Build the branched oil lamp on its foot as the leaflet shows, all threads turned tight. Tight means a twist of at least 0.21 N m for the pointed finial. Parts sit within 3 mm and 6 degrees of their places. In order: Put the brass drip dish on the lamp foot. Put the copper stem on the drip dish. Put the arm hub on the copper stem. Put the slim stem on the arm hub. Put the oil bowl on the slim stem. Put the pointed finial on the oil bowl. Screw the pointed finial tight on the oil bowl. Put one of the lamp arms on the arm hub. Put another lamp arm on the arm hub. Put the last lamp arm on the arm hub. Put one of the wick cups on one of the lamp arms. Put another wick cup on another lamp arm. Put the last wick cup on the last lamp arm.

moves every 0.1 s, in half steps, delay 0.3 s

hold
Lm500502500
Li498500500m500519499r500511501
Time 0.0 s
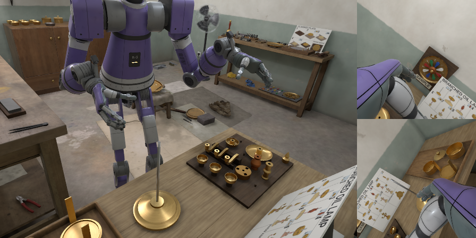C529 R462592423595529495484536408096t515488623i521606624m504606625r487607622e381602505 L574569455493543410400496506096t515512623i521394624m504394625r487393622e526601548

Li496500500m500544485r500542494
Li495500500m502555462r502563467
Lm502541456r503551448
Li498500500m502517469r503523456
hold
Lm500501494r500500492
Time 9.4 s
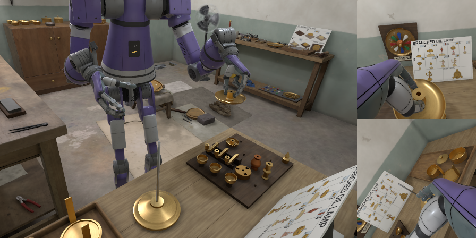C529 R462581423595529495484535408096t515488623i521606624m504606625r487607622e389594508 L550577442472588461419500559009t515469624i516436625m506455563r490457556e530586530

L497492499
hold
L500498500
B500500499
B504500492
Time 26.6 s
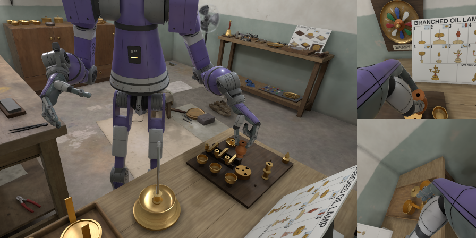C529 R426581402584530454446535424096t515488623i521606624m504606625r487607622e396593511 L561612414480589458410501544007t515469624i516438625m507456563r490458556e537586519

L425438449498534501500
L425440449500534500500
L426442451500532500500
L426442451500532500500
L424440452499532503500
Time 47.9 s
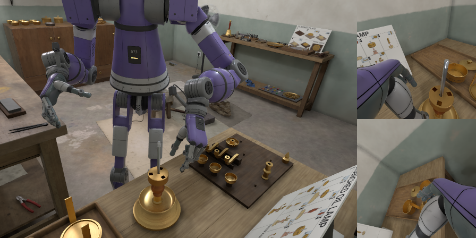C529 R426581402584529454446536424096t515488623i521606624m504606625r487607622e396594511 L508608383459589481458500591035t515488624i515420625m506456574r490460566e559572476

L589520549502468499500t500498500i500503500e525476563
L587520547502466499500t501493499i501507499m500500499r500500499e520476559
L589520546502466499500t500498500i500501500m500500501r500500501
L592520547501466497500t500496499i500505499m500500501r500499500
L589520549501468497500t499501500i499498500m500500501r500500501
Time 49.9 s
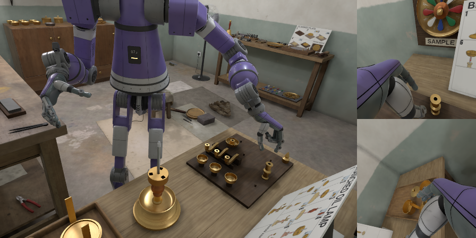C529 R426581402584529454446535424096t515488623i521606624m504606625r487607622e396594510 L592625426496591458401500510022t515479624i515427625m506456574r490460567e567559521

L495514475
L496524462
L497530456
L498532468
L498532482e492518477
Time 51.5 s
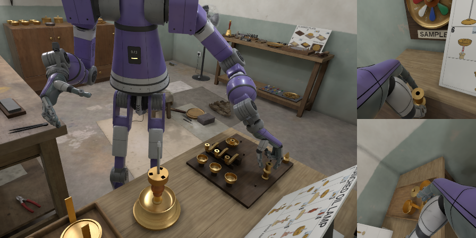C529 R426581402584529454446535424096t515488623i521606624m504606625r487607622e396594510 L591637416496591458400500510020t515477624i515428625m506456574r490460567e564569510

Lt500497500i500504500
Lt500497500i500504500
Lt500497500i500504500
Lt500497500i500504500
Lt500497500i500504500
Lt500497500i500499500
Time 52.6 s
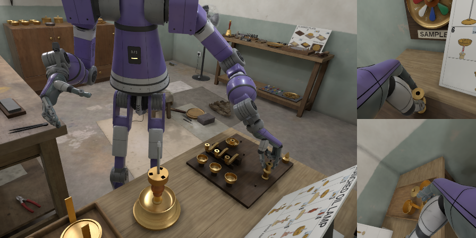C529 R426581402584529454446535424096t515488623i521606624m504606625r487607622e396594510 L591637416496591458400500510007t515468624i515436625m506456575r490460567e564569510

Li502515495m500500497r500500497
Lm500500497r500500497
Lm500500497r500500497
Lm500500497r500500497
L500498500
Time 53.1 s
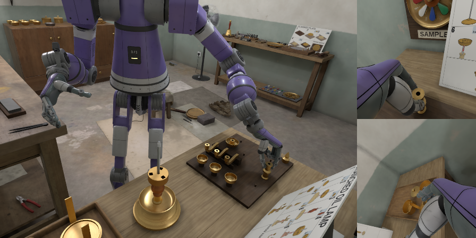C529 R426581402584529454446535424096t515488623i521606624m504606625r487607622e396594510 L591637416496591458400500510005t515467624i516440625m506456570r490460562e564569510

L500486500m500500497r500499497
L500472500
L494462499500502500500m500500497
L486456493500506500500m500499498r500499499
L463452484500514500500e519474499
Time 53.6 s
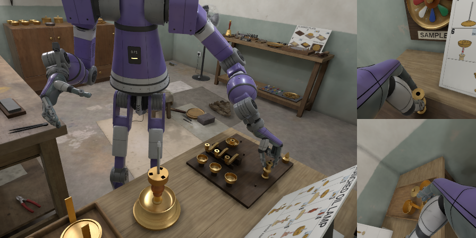C529 R426581402584529454446535424096t515488623i521606624m504606625r487607622e396594510 L591635416496591458400500510005t515467624i516440625m507456566r490459557e564568510

L439448474500524500500e521472495
L425446468500530500500m500500499r500499499e521474488
L422446466500532500500e522474483
L420442464500532500500
L418440464501534502500
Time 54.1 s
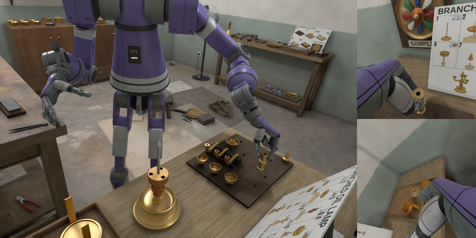C529 R426581402584529454446535424096t515488623i521606624m504606625r487607622e396593510 L581622412491591459403500523005t515467624i516440625m507455563r490458556e568562511

L418442464501534502500
L418442464500532500500e518476459
L420442464500532500500e516476453
L419442463499532503500e512482451
L418444464499532503500
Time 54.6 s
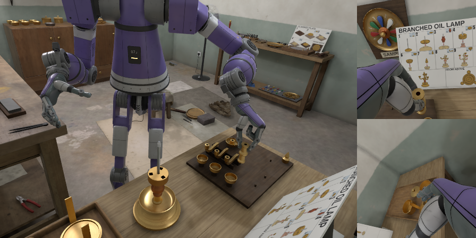C529 R426581402584530454446535424096t515488623i521606624m504606625r487607622e396594510 L558607402479591464414500551005t515467624i516440625m507455563r490457555e574556504

L418440464498534501500
L420442464500532500500
L419440463501532502500
L419442463501532502500
L420444464498532501500
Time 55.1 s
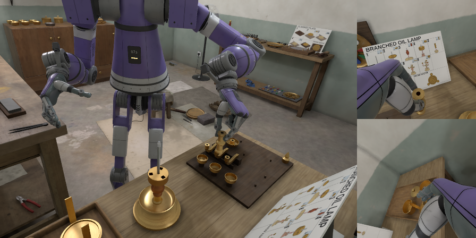C529 R426581402584530454446535424096t515488623i521606624m504606625r487607622e396594511 L535591393469591472434500575005t515467624i516440625m507455563r490457555e576553490

L423446465498530501500
L431452469500528500500
L445462477500522500500
L468476485498512501500
L487488495498506501500
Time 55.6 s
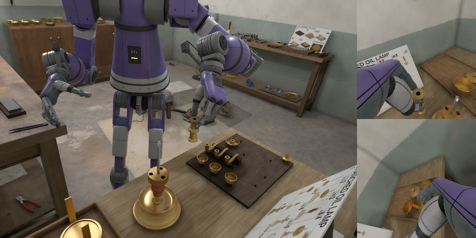C529 R426581402584530454446535424096t515488623i521606624m504606625r487607622e396594510 L513576383462591483458500591005t515467624i516440625m507455563r490457555e569558471

L497496499
hold
hold
L487500495
L472500490
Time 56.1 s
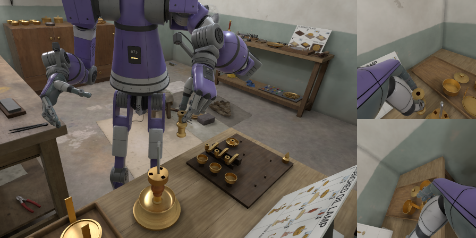C529 R426581402584529454446535424096t515488623i521606624m504606625r487607622e396594511 L507571381461591486467500594005t515467624i516440625m507455563r490457555e565558463

L453502484
L442504479
L449502481
L462502487
L481500493
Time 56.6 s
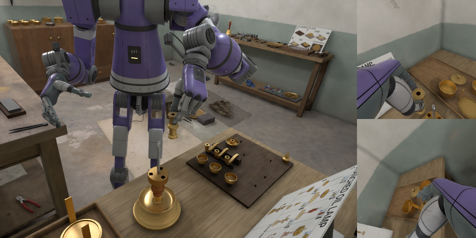C529 R426581402584530454446535424096t515488623i521606624m504606625r487607622e396594511 L499572378460591486467500594005t515467624i516440625m507455563r490457555e560561458

hold
hold
hold
L503504501
L503512501
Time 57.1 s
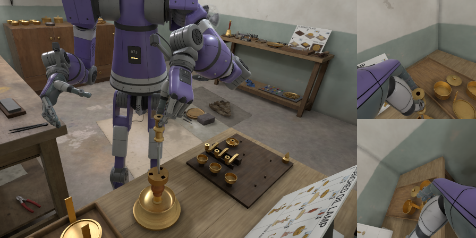C529 R426581402584529454446535424096t515488623i521606624m504606625r487607622e396594510 L493572375461591486467500594005t515467624i516440625m507455563r490457555e553563452

L500514500
L500512500
L500506500
L500502500
hold
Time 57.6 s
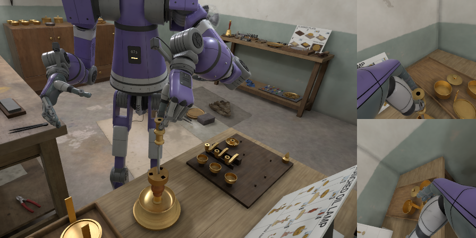C529 R426581402584530454446535424096t515488623i521606624m504606625r487607622e396594511 L493575375460591486466500594005t515467624i516440625m507455563r490457555e553564453

hold
L501506502498500501500
L502518503497500502500
L502536503
L501552502e506512523
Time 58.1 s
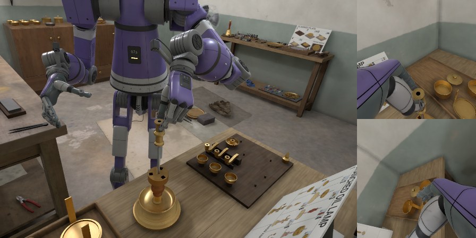C529 R426581402584529454446535424096t515488623i521606624m504606625r487607622e396594511 L493575375460591486466500594005t515467624i516440625m507455563r490457555e553564453

L500566500
L500572500
L498568501
L500558500
L500540500
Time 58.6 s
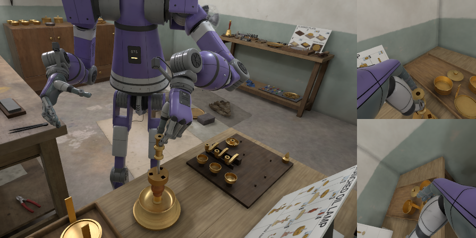C529 R426581402584530454446535424096t515488623i521606624m504606625r487607622e396594511 L493589375460590484466501594005t515467624i516440625m507455563r490457555e554568459

L501528502
hold
L500504500
hold
hold
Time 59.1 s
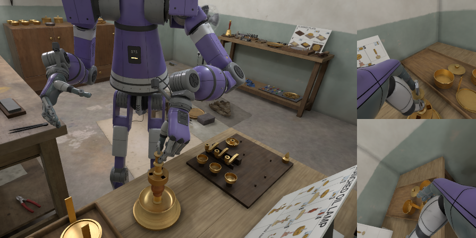C529 R426581402584529454446535424096t515488623i521606624m504606625r487607622e396594511 L493601375460590484466501594005t515467624i516440625m507455563r490457555e553572464

Lt501488496i502511496
Lt500496499i500504499
Lt500501500i500499500
Lt500501500i500499500
Lt500502500i500498500
Lt500502500i500498500
Lt500503500i500497500
Lm500500502r500501502
Lr500501505
Li500499500m500502507r500502508
Lm500501507r500502506
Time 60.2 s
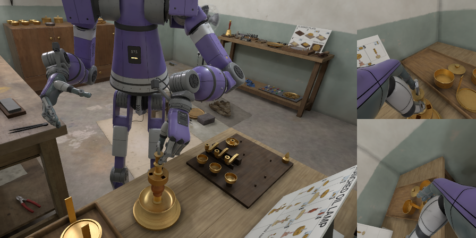C529 R426581402584529454446536424096t515488623i521606624m504606625r487607622e396594511 L493602375460590484466501594011t515471624i515436625m507455563r490457555e553572464

Lt500501500m500500504r500501505
Lm500500502r500500503
Lm500500502
hold
L501498502t500502500i499498500m500500502
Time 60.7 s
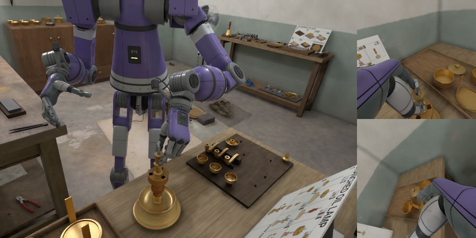C529 R426581402584529454446535424096t515488623i521606624m504606625r487607622e396594511 L493601375460590484466501594012t515472624i516434625m507457570r490460563e553572464

L507488503m499500502
L516474506m499500502
L534462511i500499500
L546458522501498502500t500503500i500497500
L555478542501488502500t500508500i500492500m500500501e550470541
L556502561500476500500t500513500i500487500
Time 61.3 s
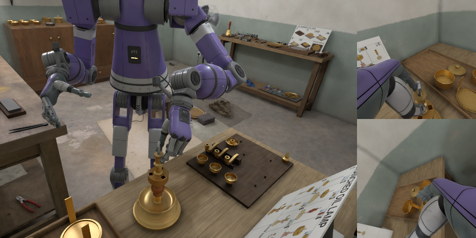C529 R426581402584529454446535424096t515488623i521606624m504606625r487607622e396594511 L495599376460590484466502594016t515475624i515432625m506457573r490460566e554571464

L555522574502468499500t500517500i500484500
L551532579503464501500t500513500i500487500
L552536581503462501500
L553538582502462499500
L552538583502462499500e518484573
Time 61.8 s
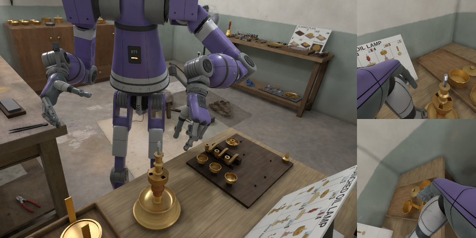C529 R426581402584529455446535424096t515488623i521606624m504606625r487607622e396594511 L509595389462590478452501588035t515487624i515419626m506457574r490460566e566565477

L552538583502462499500e515482569
L551538579502462499500e509484567
L553538582502462499500
L553536582502462499500
L550540582502462499500
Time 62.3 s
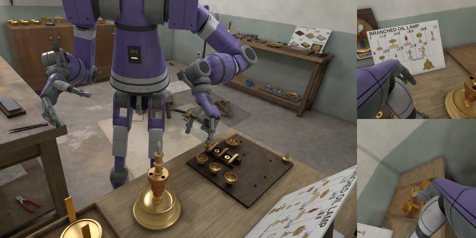C529 R426581402584529455446535424096t515488623i521606624m504606625r487607622e396594511 L523605411472590468425500566046t515495624i515411626m506457574r490460566e571561497

L549538580502462499500e491488562
L552538581502462499500e489484556
L553538582502460499500e485486561
L552538581502460499500e478492561
L551536579503462498500e478492556
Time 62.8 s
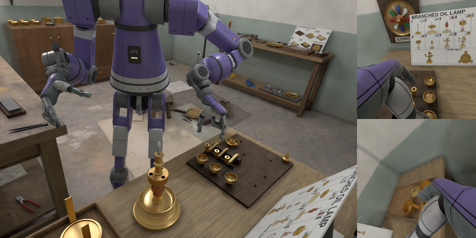C529 R426581402584529455446536424096t515488623i521606624m504606625r487607622e396594511 L538615433484591461407499536046t515495624i515411626m506457574r490460566e571556516

L549536580503464498500e479488551
L549536580502462499500e472490555
L551536579500462500500e446502573
L548536574502466499500e423516579
L541530569502468499500e414520573
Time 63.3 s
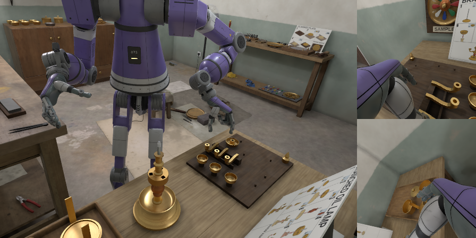C529 R426581402584530455446536424096t515488623i521606624m504606625r487607622e396594510 L551624453498591459400499504046t515495624i515411626m506457574r490460566e566552532

L532522551502476499500e436514548
L521514531502484499500e459510528
L510508515e476508514
L502502503e491504504
hold
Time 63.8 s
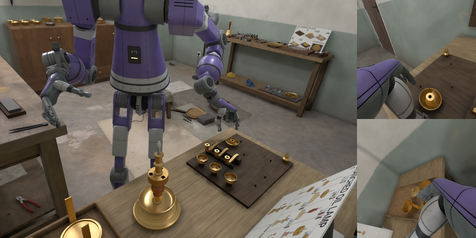C529 R426581402584529454446535424096t515488623i521606624m504606625r487607622e396594510 L565634474511592462405499470046t515495624i515411626m506457574r490460566e548555549

hold
hold
L500500500
L501504494
L506510484
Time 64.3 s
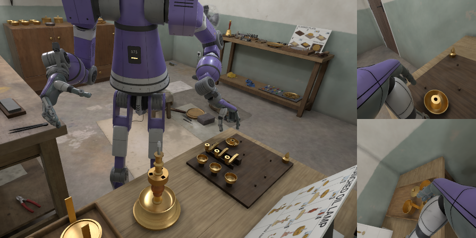C529 R426581402584529454446535424096t515488623i521606624m504606625r487607622e396594511 L566635476513592463406500467046t515495624i515411626m506457574r490460566e545556551

L510518472
L514526459e510534464
L513532462e510534462
L508532476
L503530491
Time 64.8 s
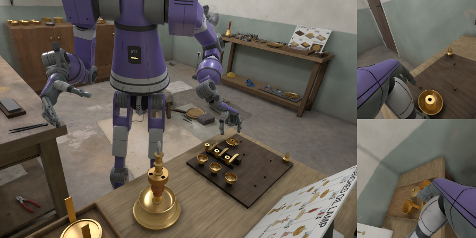C529 R426581402584529454446535424096t515488623i521606624m504606625r487607622e396594511 L568638472513592463406500467046t515495624i515411626m506457574r490460566e546559548

L501528497
L500520500
hold
hold
Lt500495500i500502500
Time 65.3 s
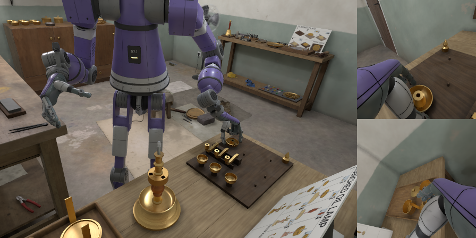C529 R426581402584529454446536424096t515488623i521606624m504606625r487607622e396593511 L569646467513592463406500467046t515495624i515411626m506457574r490460566e546566542

Lt500493500i500504500
Li500504500
Lt500495500i500505500
Li500505500
Lt500497500i500505500
Lt501502500i500505500
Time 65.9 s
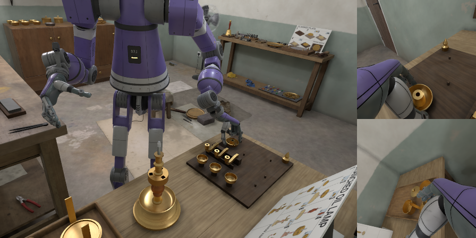C529 R426581402584529454446535424096t515488623i521606624m504606625r487607622e396593511 L569647467513592463406500467039t515489624i515415625m506457574r490460566e546566542

Lt501498500i500503500
Lt501492499i501507499m500500498r500500499
Lt500486499i501510499m500500497r500500497
Lt500486499i501511499m500500497
Lt501485499i501513499m500500497r500500497
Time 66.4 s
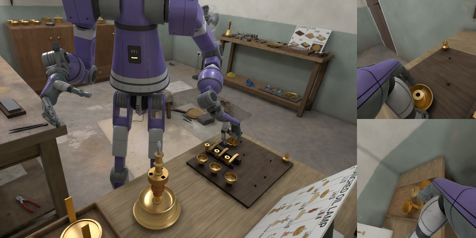C529 R426581402584529454446535424096t515488623i521606624m504606625r487607622e396593511 L569647467513592463406500467036t515489624i515420626m506457574r490460566e546566542

Li501514498m500500497r500500497
Lt501487498m500500497
Lm500500497r500500497
L500498500
L500486500m501500497r500499497
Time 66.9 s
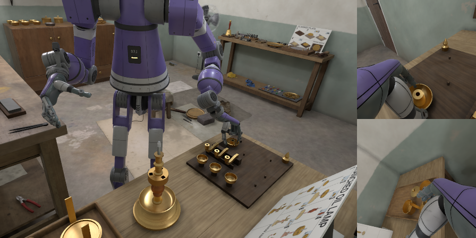C529 R426581402584529454446535424096t515488623i521606624m504606625r487607622e396593511 L569647467513592463406500467032t515485624i515420625m506457570r490459561e546567542

L499470498
L496462493500502500500m500500497e516484502
L490458485500506500500m500499498r500499499
L474456465500518500500
L459454443500528500500
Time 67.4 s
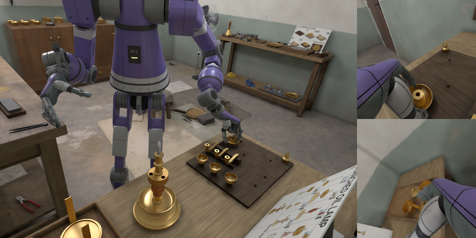C529 R426581402584529454446535424096t515488623i521606624m504606625r487607622e396593511 L569643467513592463406500467033t515486624i515420625m507457566r490459557e546565542

L451450432500534500500e534498468
L449450428500538500500e539496461
L446448423498538501500e536502454
L446448423498538501500e534504450
L446450428500538500500e533504446
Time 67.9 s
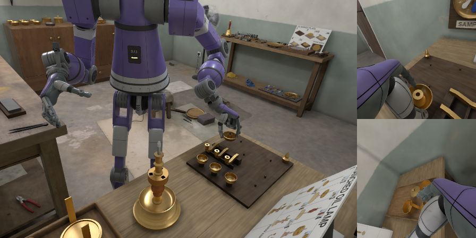C529 R426581402584529454446536424096t515488623i521606624m504606625r487607622e396593511 L561631456506592461401500486033t515486624i515420625m507456564r490458556e553563539

L448448427500538500500e531506438
L447450425501538502500e529506432
L447448425501538502500e526506427
L447446425498538501500e522504425
L447450425498538501500e518504423
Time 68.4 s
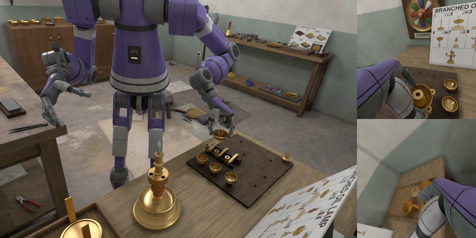C529 R426581402584529454446535424096t515488623i521606624m504606625r487607622e396594510 L546617435492592462402500522033t515486624i515420625m507456564r490458556e562564524

L447448425498538501500e511504420
L446446423500538500500e506504416
L448450427500536500500e500504418
L447448425499538503500
L446448423499538503500
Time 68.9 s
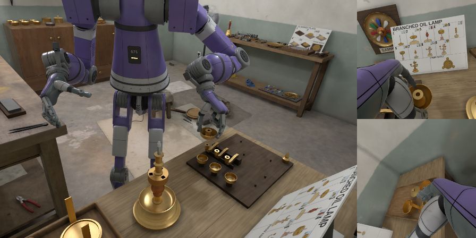C529 R426581402584529454446535424096t515488623i521606624m504606625r487607622e396594511 L530603414478592467417500555033t515486624i515420625m507456564r490458556e567567502

L446448423498538501500
L449452428500536500500
L454456435499532503500
L464466450499524503500
L478478467498516501500
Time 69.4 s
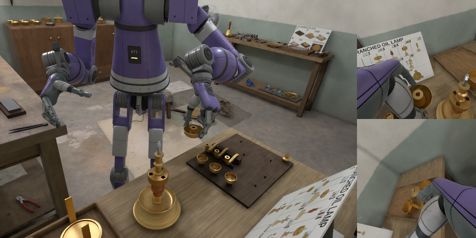C529 R426581402584530454446535424096t515488623i521606624m504606625r487607622e396594511 L515589393469592477441500581033t515486624i515420625m507456564r490458556e564567479

L489488483
L497496495
hold
hold
L487502495
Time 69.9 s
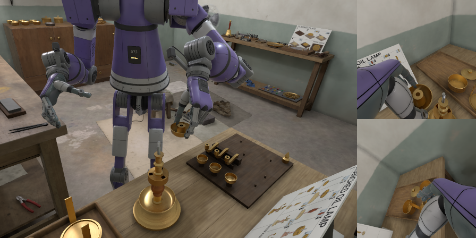C529 R426581402584530454446535424096t515488623i521606624m504606625r487607622e396594511 L507581382465592484458500591033t515486624i515420625m507456564r490458556e560566465

L472504487501500502500
L455506480
L444506475
L451506478498500501500
L466504485
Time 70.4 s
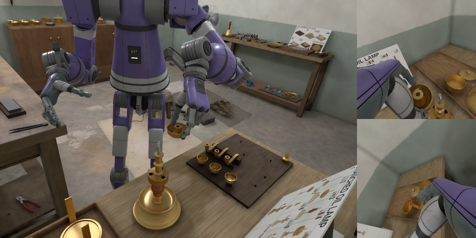C529 R426581402584530454446535424096t515488623i521606624m504606625r487607622e396594511 L504582381464592484458500591033t515486624i515420625m507456564r490458556e557568463

L484502494
L496500498
L500504500t500486499m500499499r499499499
L500508500
L500512500
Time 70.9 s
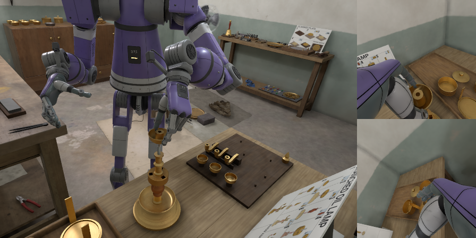C529 R426581402584529454446535424096t515488623i521606624m504606625r487607622e396594511 L493583376463592484458500591033t515486624i515420625m507456564r490458556e548571456

L501510502
L501506502
L500502500
hold
hold
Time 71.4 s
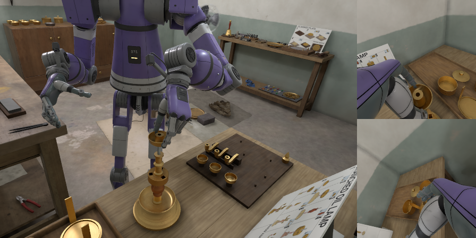C529 R426581402584529454446535424096t515488623i521606624m504606625r487607622e396594511 L493585376463592484458500591034t514486625i515421625m507455563r489457555e548572457

L500510500
L500520500501500502500
L500528500e504504509
L500532500e505504511
L501530502
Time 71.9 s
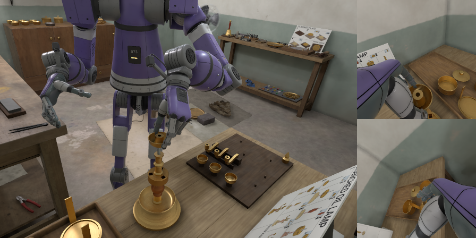C529 R426581402584529454446535424096t515488623i521606624m504606625r487607622e396594511 L493586376463592483458500591034t514486625i515421625m507455563r489457555e548572458

L500520500
L500510500
hold
hold
L500502500t501493499i501507499
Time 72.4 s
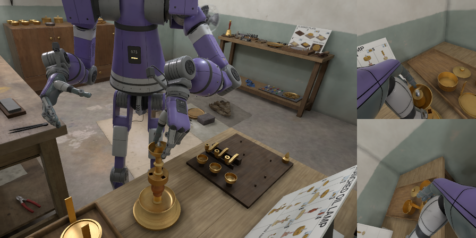C529 R426581402584529454446535424096t515488623i521606624m504606625r487607622e396594510 L493594376463591484458499591034t514486625i515420625m507455563r489457555e548574460

Lt499500500i500501500
Lt500501500i500499500
Lt500502500i500499500
Lt500502500i500498500
Lt500503500i500497500
Lt501505500i500496500m500501504r500502504
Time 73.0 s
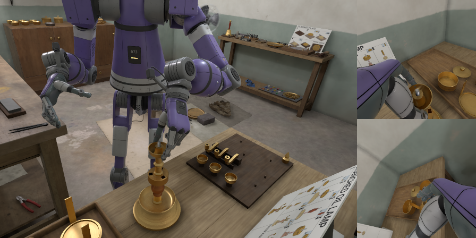C529 R426581402584530454446536424096t515488623i521606624m504606625r487607622e396594511 L493594376463591484458499591036t514488625i515419625m507455563r489457555e548574461

Lt501503500m500502507r501503506
Lt501502500m500502507r501502507
Lm500500506r500501506
Lm500500505r500500504
Lr500500503
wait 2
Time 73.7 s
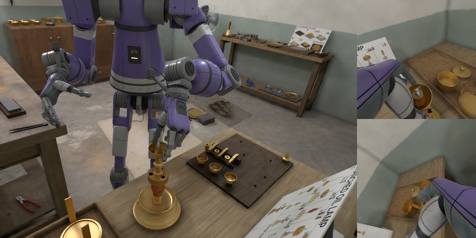C529 R426581402584529454446535424096t515488623i521606624m504606625r487607622e396594511 L493594376463591484458499591042t515492625i515414625m507457570r490460563e548574461

L505488504t500502500i500498500
L514474507
L527462511
L537458516
L534464515
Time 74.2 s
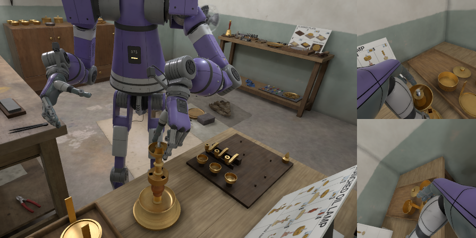C529 R426581402584529454446536424096t515488623i521606624m504606625r487607622e396594511 L494593376462591484458499591043t515493625i515413625m507457574r490460566e549574461

L525476512
L513488505
hold
hold
hold
